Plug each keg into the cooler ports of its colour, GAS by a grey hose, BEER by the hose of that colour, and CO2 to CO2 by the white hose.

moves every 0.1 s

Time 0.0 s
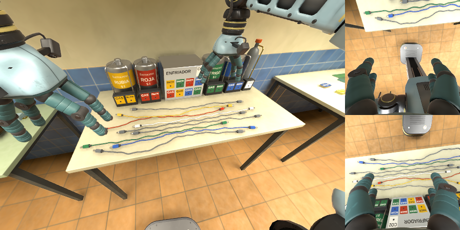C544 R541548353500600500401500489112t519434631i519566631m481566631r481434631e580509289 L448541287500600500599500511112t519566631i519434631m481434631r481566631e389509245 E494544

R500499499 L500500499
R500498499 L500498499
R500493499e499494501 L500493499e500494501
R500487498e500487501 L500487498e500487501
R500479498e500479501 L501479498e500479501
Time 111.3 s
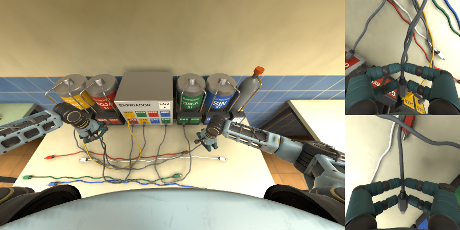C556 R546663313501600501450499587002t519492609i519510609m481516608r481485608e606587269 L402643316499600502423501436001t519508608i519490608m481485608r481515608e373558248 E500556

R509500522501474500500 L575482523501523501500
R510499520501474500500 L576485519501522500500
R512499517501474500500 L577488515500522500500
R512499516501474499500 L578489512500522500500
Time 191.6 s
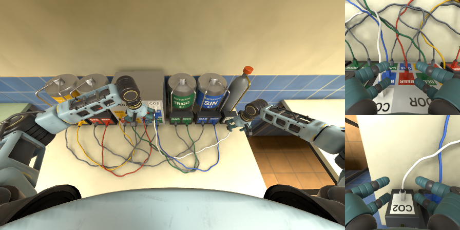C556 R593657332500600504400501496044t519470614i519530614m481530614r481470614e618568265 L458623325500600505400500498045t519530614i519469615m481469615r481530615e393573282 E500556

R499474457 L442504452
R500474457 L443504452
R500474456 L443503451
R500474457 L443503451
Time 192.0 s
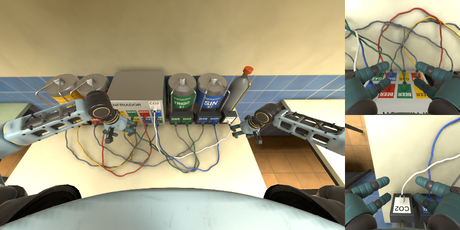C556 R593648318500600505400501496044t519470614i519530614m481530614r481470614e624559253 L438625309500600505400500498045t519530614i519469615m481469615r481530615e377564261 E500556

R500475460 L447503455
R500478465 L453503460
R500483473 L463502469
R500488480 L473501477
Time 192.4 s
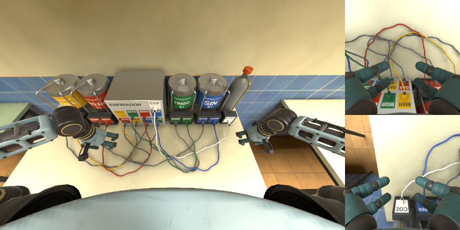C556 R593640306500600505400501496044t519470614i519530614m481530614r481470614e626551243 L422626295500600504400500498045t519530614i519469615m481469615r481530615e371548241 E500556

R500494489 L485500487
hold
R501499498 L498500498
hold
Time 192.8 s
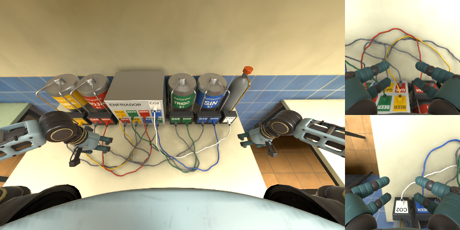C556 R593638303500600504400500496044t519470614i519530614m481530614r481470614e626549241 L418626292500600504400500498045t519530614i519469615m481469615r481530615e371544236 E500556

hold
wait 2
R500500499
L501500499
R501500499
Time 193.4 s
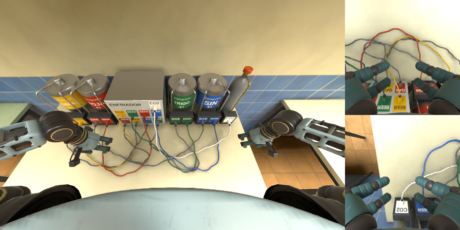C556 R593638303500600504400500496044t519470614i519530614m481530614r481470614e626549241 L418626292499600504400500498045t519530614i519469615m481469615r481530615e371544236 E500556

hold
hold
hold
hold
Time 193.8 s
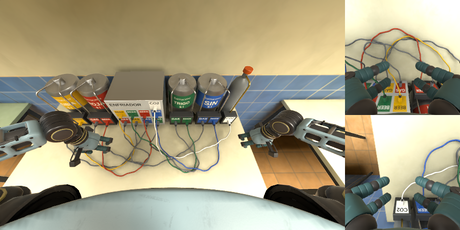C556 R594638303500600504400500496044t519470614i519530614m481530614r481470614e626549240 L418626292499600504400500498045t519530614i519469615m481469615r481530615e371544236 E500556

hold
hold
hold
hold
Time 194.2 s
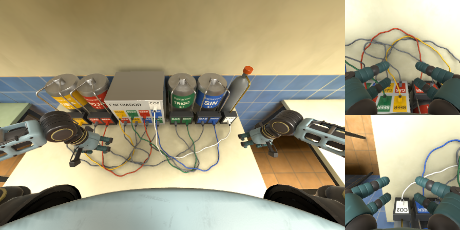C556 R594638303500600504400500496044t519470614i519530614m481530614r481470614e626549240 L418626292499600504400500498045t519530614i519469615m481469615r481530615e371544236 E500556

hold
hold
hold
hold
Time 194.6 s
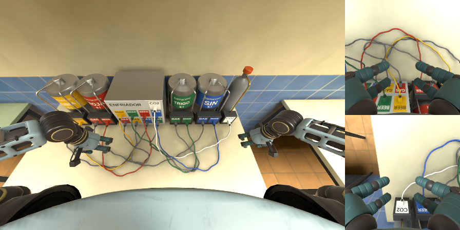C556 R594638303500600504400500496044t519470614i519530614m481530614r481470614e626549240 L418626292499600504400500498045t519530614i519469615m481469615r481530615e371544236 E500556

done
